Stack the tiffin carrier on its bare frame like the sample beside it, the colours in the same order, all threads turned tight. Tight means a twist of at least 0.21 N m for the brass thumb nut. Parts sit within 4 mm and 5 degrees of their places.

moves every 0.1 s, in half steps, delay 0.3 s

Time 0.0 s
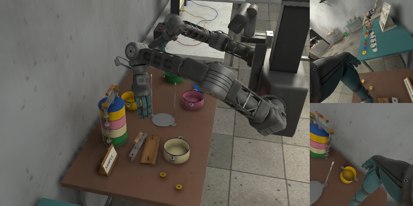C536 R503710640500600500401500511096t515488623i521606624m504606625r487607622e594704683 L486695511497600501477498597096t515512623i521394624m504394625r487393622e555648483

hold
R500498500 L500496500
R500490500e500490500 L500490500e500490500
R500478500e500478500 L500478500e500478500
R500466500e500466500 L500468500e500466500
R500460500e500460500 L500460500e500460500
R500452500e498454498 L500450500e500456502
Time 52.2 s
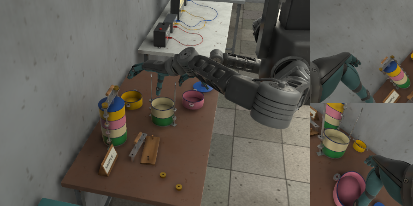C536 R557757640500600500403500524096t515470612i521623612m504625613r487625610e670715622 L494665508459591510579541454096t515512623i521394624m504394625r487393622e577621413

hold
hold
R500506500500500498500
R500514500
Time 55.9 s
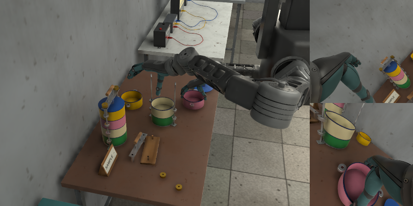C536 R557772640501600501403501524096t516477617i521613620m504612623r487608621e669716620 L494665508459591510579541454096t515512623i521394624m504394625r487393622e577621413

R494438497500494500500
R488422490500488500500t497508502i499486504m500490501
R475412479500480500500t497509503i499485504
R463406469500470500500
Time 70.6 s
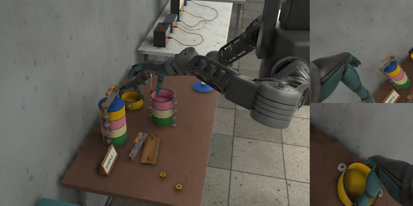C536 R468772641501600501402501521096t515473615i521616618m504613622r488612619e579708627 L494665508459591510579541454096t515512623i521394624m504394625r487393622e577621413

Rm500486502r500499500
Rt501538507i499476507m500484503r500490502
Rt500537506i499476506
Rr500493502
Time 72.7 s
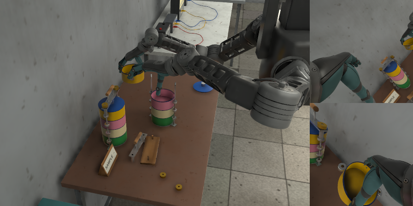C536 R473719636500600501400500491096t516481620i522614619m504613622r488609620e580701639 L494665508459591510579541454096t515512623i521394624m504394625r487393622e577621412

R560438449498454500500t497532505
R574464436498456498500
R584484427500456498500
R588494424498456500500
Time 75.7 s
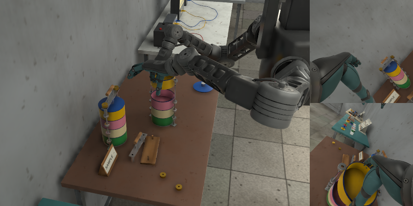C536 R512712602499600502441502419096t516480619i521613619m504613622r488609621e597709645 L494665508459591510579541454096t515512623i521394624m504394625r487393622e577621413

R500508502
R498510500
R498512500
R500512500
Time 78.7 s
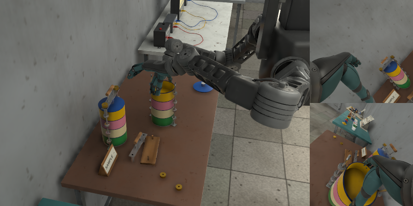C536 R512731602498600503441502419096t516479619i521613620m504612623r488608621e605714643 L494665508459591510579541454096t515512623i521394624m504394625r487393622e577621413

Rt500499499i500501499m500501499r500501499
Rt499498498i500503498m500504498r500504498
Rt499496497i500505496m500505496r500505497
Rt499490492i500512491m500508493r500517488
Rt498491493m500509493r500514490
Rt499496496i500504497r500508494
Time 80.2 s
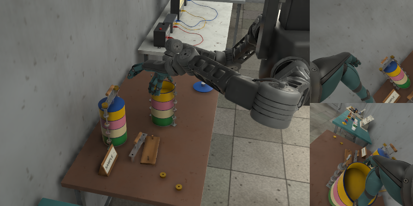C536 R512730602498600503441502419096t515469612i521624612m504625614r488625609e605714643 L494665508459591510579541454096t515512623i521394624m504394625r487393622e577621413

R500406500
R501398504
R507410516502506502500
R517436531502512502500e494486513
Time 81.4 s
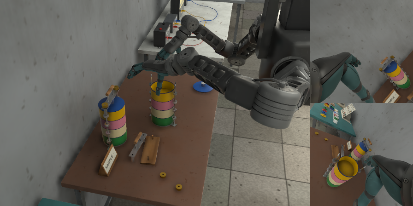C536 R524707627492599509417498445096t515469612i521624612m504625613r488625609e615710652 L494665508459591510579541454096t515512623i521394624m504394625r487393622e577621412

R555544613506548513500
R555544613505546515500
R556544611504546515500
R556544611504546515500
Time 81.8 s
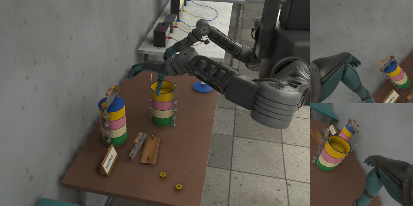C536 R538718654487598517402490481096t515469612i521624612m504625613r488625609e645716643 L494665508459591510579541454096t515512623i521394624m504394625r487393622e577621412

R554544611503546517500e535518429
R554544611501546516500
R551544606501544516500
R548542600501542516500e510508465
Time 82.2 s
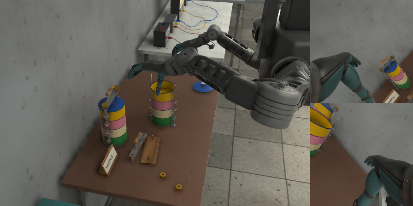C536 R550726678483596524403479513096t515469612i521624612m504625613r488625609e657719629 L494665508459591510579541454096t515512623i521394624m504394625r487393622e577621412

R541536582502536514500e513500486
R531528566502528511500e506500491
R519518544503518507500e501500496
R510510526501510504500e502498500
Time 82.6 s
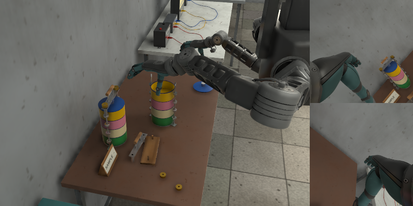C536 R561735699480593530414468541096t515469612i521624612m504625613r488625609e660720622 L494665508459591510579541454096t515512623i521394624m504394625r487393622e577621412

R504506511500506502500e504498503
hold
R498500498500500500500
hold
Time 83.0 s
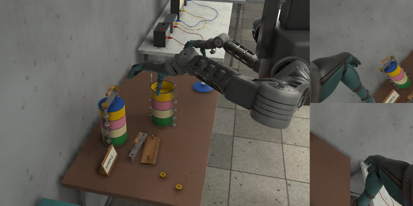C536 R564737706480592533420465549096t515469612i521624612m504625613r488625609e660720622 L494665508459591510579541454096t515512623i521394624m504394625r487393622e577621413

R500500500
Rt500502502i500497503m500499501r500499501
Rt500507505i501492507m501494504r499481506
Rt501513508i502488509m501488508r500436497
Rt502515508i502488508m502485510r502423472
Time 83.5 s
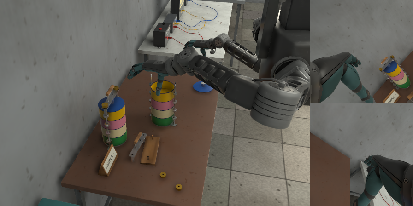C536 R564737706480592533420465549096t515469612i521624612m504625614r488625609e660720622 L494665508459591510579541454096t515512623i521394624m504394625r487393622e577621413

Rt503512506i501489506m501488508r503443455
hold
Rt498503501m500497501r501495484
Rr501499493
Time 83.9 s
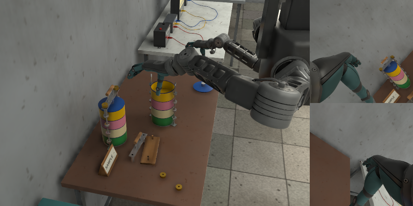C536 R564737706480592533420465549096t516481620i523613621m505614621r487562606e660720622 L494665508459591510579541454096t515512623i521394624m504394625r487393622e577621413

Rr500500495
Rr500500496
hold
hold
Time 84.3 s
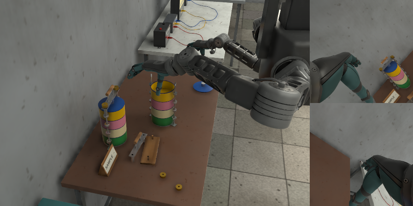C536 R564737706480592533420465549096t515488623i523606624m506607625r490540569e660720622 L494665508459591510579541454096t515512623i521394624m504394625r487393622e577621413

R503504494500500498500t500513501i500488501m500491500
R506510487501498494500t500517501i500484501m500488500
R515522474502498488500t500515501i501486500m500488500e529488499
R523532463503498482500t500513500i501488500m500488500e539482495
R531544449504496476500t500514500i500487500m500488500e546478490
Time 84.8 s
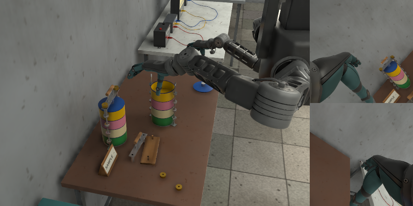C536 R564738705480592533420466549090t515495624i523598625m506602625r490540566e661720621 L494665508459591510579541454096t515512623i521394624m504394625r487393622e577621413

R535554437505494472500t500512500i500487500m500488500e551474489
R538562432505494470500t500504500i500495500m500488500e553468497
R535562437505494470500t500502500i500496500m500495500e541474495
R526560454502496478500t500502500m500495500e528478505
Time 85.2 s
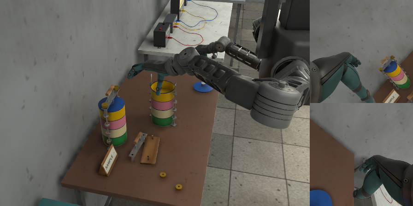C536 R569744698491593535415474546060t515511624i524583625m506588625r490540566e668717620 L494665508459591510579541454096t515512623i521394624m504394625r487393622e577621413

R515556472500498488500t500507499i499495499m500497499r500500499e515486507
R506544489t500502500i500499500m500498500r500501500e504496503
R503528496500500498500t501509499i500496500m500495499r500500499
R500512498t500498501i500502501m500500501r500500501
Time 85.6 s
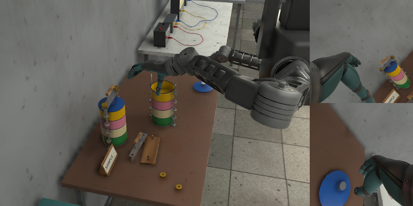C536 R577759684509592538410491542044t515517624i524575625m506577625r490540566e677711619 L494665508459591510579541454096t515512623i521394624m504394625r487393622e577621413

R500504500
hold
Rt500498500
R500502500
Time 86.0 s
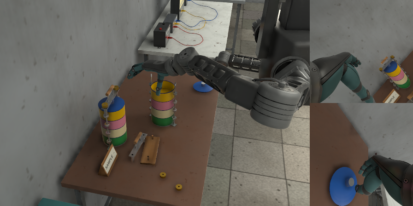C536 R578764684510592538410492542035t515523624i523573625m506573625r490540566e677711619 L494665508459591510579541454096t515512623i521394624m504394625r487393622e577621413

R500506500
R500512500
R498524500
R498534500
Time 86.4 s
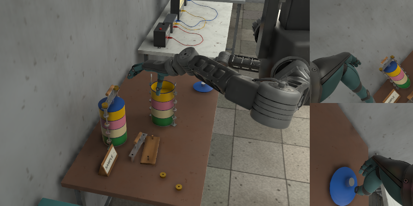C536 R578764684510592538410492542042t515519625i523575626m506575626r490540566e677711619 L494665508459591510579541454096t515512623i521394624m504394625r487393622e577621413

R500540500
R500538500e495502507
R500528500
R502516502
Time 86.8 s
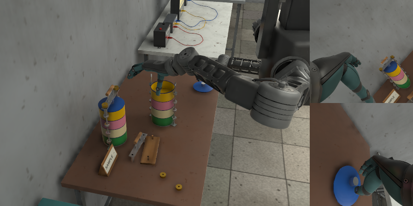C536 R577771684510592538410493542042t515518625i523575626m506575626r490540566e675713617 L494665508459591510579541454096t515512623i521394624m504394625r487393622e577621413

R500508500
hold
hold
hold
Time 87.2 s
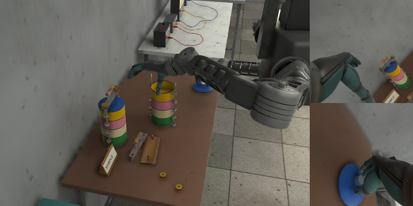C536 R577775684510592538410492542042t515518625i523575626m506575626r490540566e675713618 L494665508459591510579541454096t515512623i521394624m504394625r487393622e577621413

Rt500506500i500494500m500494500
hold
Ri500494500m500494500
Rt500505500i500494500m500494500
Rt500505500i500494500m500494500
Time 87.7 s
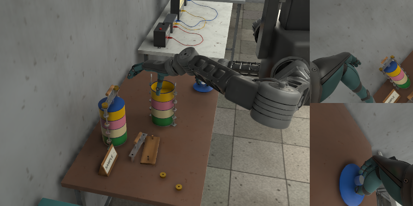C536 R577775684510592538410492542033t515523625i523571626m506571626r490540566e675713618 L494665508459591510579541454096t515512623i521394624m504394625r487393622e577621413

Rt500505500i500494500m500494500
Rt500500499i500493500m500499500
Rt500506498i500497499m500497498r500500499
Rt501514496i499495498m500494497r500500497
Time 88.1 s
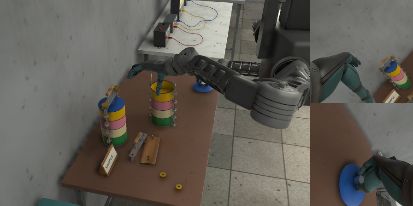C536 R577775684510592538410492542024t515526625i523565626m506565626r490540566e675713618 L494665508459591510579541454096t515512623i521394624m504394625r487393622e577621413

Rt502517496i499495498m500493497
Ri499494498r500500497
Rr500500497
Rr500500497
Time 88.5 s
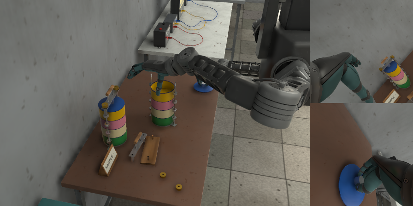C536 R578775684510592538410492542021t515528624i524563626m506564625r490540564e675713618 L494665508459591510579541454096t515512623i521394624m504394625r487393622e577621413

Rt501515496r500500497
hold
R500496500t501516496i499492498m500492497r500501497
R500488500
R500472500t501517495i499492497r500501498
R498456500r500501498
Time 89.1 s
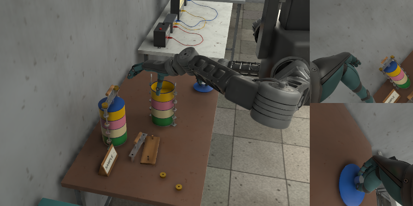C536 R577775684510592538410492542021t515528624i524563626m506564625r490541559e675713618 L494665508459591510579541454096t515512623i521394624m504394625r487393622e577621413

R491438494500496500500
R478426484498490500500t502519494i498491497m500491496r500501499
R464420473498484500500t502520494
R448420461498476500500m499490496r500501500
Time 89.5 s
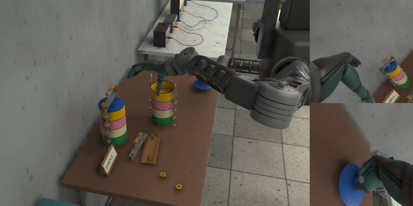C536 R577768684510592538410492542021t515528624i524563625m506564625r490542556e676712619 L494665508459591510579541454096t515512623i521394624m504394625r487393622e577621413

R438420451498472500500
R436420448498470500500
R434420448498470500500
R434420448498470500500
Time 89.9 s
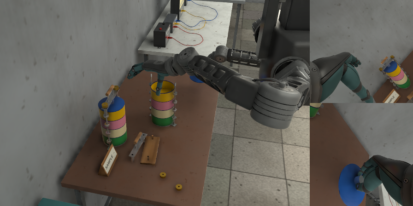C536 R568752677505592538405493529021t515528624i524563625m506564625r490543556e677708627 L494665508459591510579541454096t515512623i521394624m504394625r487393622e577621413

R434418448498470502500
R436420448498470502500e441480571
R436420448498470500500
R436420448496470499500
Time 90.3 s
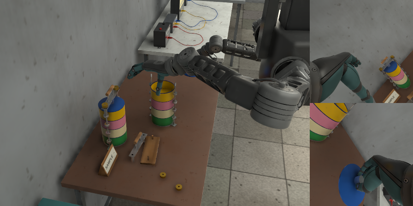C536 R552733664496593537400493505021t515528624i523563625m506564625r490543556e667705644 L494665508459591510579541454096t515512623i521394624m504394625r487393622e577621413

R434418448496468499500
R434420448498468500500
R434424446498468502500
R436428438498468502500
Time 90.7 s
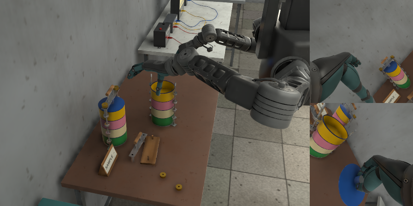C536 R538716653488594533402494483021t515528624i523563625m506564625r490543556e651700659 L494665508459591510579541454096t515512623i521394624m504394625r487393622e577621413

R440438427498466502500
R444450415500464502500
R452468404500462502500e415476510
R459486395500460502500e420504490
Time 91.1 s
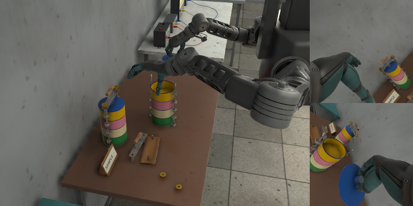C536 R524701640480594528409493460021t515528624i523563625m506564625r490543556e631690670 L494665508459591510579541454096t515512623i521394624m504394625r487393622e577621413

R469502395501464504500e431524476
R480514403501468504500
R490520419501474504500
R493522436502480502500
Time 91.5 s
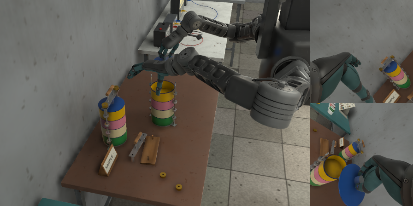C536 R515697619472593523423493437021t515528624i523563625m506564625r490543556e614688670 L494665508459591510579541454096t515512623i521394624m504394625r487393622e577621413

R496518455502486502500
R499512471500492502500
R501506484500496500500
R501502494500498500500t501520494i499490497m500491497
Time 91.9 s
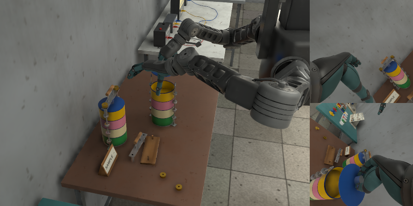C536 R513701604467592520434493425021t515528624i523563625m506564625r490543556e607693665 L494665508459591510579541454096t515512623i521394624m504394625r487393622e577621413

hold
hold
hold
R498504500
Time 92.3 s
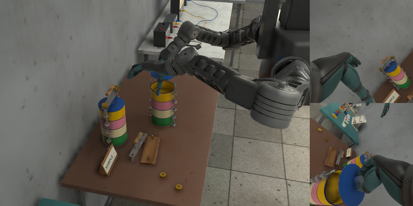C536 R513702602467592519435493424021t515528624i524563625m506564625r490543556e607694664 L494665508459591510579541454096t515512623i521394624m504394625r487393622e577621413

R498512500
R498524500502500498500
R500534500503500496500
R500544498
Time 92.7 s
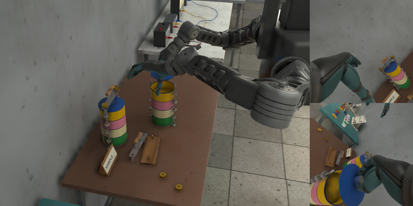C536 R512703602467592519435492424021t515528624i524563625m506564625r490543556e607694664 L494665508459591510579541454096t515512623i521394624m504394625r487393622e577621413

R500548498
R500548500
R498540500
R498528500
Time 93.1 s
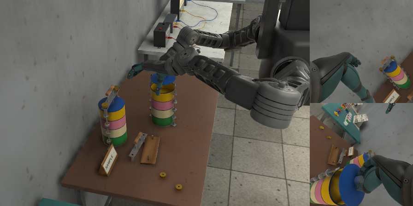C536 R512712602468593520435494424021t515528624i524563625m506564625r490543556e610696663 L494665508459591510579541454096t515512623i521394624m504394625r487393622e577621413

R500516500
hold
hold
hold
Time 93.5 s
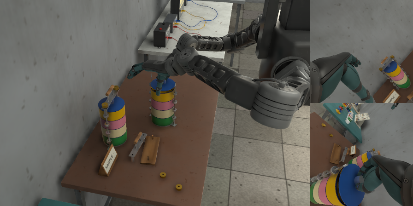C536 R512719602468593520435494424021t515528624i524563625m506564625r490543556e612698663 L494665508459591510579541454096t515512623i521394624m504394625r487393622e577621413

R500500500502500500500
R500502500502500502500
R500502500
R500504500
R500506500
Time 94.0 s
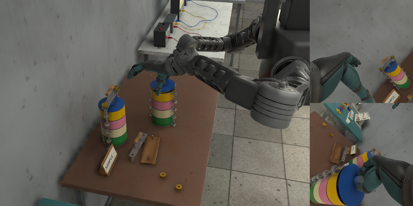C536 R512719602467592521435495424021t515528624i524563625m506564625r490543556e612698663 L494665508459591510579541454096t515512623i521394624m504394625r487393622e577621413

R500506500
R500506500
R500504500
R500504500
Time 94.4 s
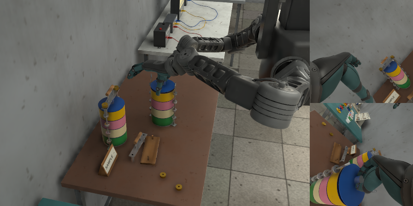C536 R512720602467592521435494424021t515528624i524563625m506564625r490543556e613698663 L494665508459591510579541454096t515512623i521394624m504394625r487393622e577621413

R500504500
hold
hold
hold
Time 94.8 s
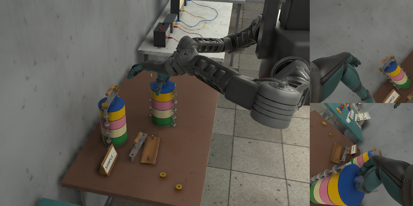C536 R512721602467592521435494424021t515528624i524563625m506564625r490543556e613698663 L494665508459591510579541454096t515512623i521394624m504394625r487393622e577621413

R500500500t501510497i499495498m500495498
Rt501500500i500499500m500499500
Rt500498500i500502500m500502500
Rt500496500i500504500m500504500
Rt500494500i500509500m500508500r500499502
Rt500494500r500498506
Rt500497500r500497507
Rr500498506
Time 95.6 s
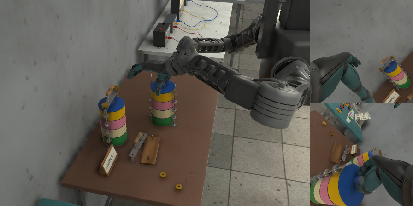C536 R512721602467592521435494424030t515523624i524568625m506569626r490543556e613698663 L494665508459591510579541454096t515512623i521394624m504394625r487393622e577621413

Rt500501500r500499504
Ri499500500
Rr500500502
hold
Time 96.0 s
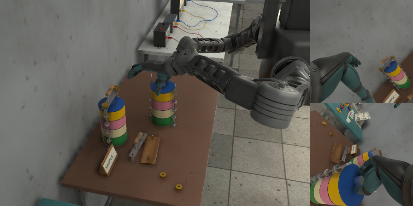C536 R512722602467592521435494424037t515521624i524573625m506573626r490540565e613698663 L494665508459591510579541454096t515512623i521394624m504394625r487393622e577621413

hold
R500490500t500503500i500499500m501498499
R500478500t500508499i500496500m500495499r500501498
R500456500t500503500i500499500m500498500r500501500
R498440498500502500500t500499500i500499500
R494438489496506501500r500500501
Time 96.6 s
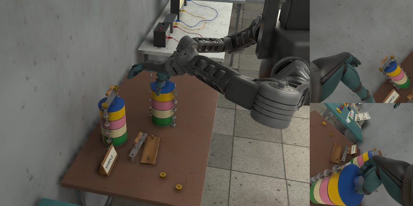C536 R512719602467592521435494424032t515524624i523571625m506571625r490540566e612698663 L494665508459591510579541454096t515512623i521394624m504394625r487393622e577621413

R490452478489510502500
R482480462481516505500t500499500
R474508449472524507500
R467532433466532508500
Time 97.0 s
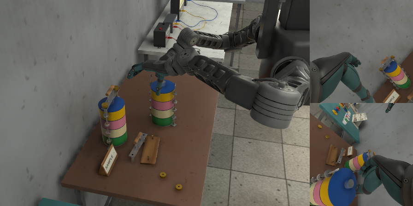C536 R511708600467592519432491427032t515523624i523571625m506570625r490541566e607697662 L494665508459591510579541454096t515512623i521394624m504394625r487393622e577621413

R463548422462538510500e506582408
R458560414461544512500
R455566407463548512500
R454568403472550511500
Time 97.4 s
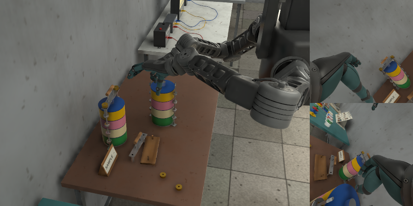C536 R504713586464593505419472448033t515523624i523571625m506570625r490541566e606710648 L494665508459591510579541454096t515512623i521394624m504394625r487393622e577621413

R452568400480552509500e497548351
R453568398487552506500e468518381
R453564398493552505500e437494408
R455560407499550506500e423480416
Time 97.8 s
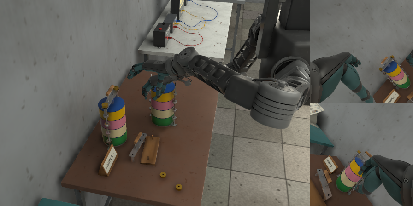C536 R494727566458591499410459487033t515523624i523571625m506570625r490541566e607725618 L494665508459591510579541454096t515512623i521394624m504394625r487393622e577621413

R460556416499546506500e435474407
R472558438499534504500e449474430
R484556463500520502500e457476466
R492546488500510500500e470482495
